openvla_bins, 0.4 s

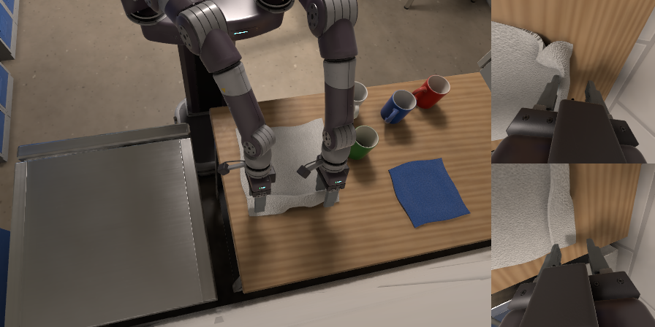R 32 103 929, 1 71 71, 22 69 -69, 52. L 230 91 949, 1 71 70, 21 68 -70, 52. Camera 987, 7 -39 -92

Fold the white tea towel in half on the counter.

130 108 117 155 126 134 153 132 102 121 155 127 134 158
